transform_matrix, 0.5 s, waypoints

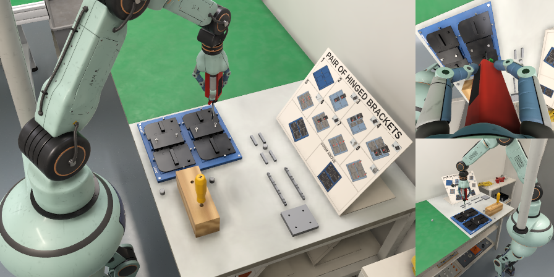R 449 215 1000, -1 -1 -100, 68 -74 0, 36, tips 0 -20 144, 26 13 146, -26 13 146. Base. Camera 72 -754 1927, 24 63 -74, 93 -36 -1
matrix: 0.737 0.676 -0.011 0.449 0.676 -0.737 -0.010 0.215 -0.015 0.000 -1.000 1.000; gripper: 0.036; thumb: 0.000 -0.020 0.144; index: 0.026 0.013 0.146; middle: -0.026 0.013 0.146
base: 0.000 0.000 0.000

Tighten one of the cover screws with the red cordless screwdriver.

matrix: 0.731 0.683 -0.004 0.458 0.683 -0.731 -0.003 0.227 -0.005 -0.001 -1.000 0.994; gripper: 0.021; thumb: 0.000 -0.003 0.135; index: -0.008 -0.001 0.127; middle: 0.008 -0.003 0.127
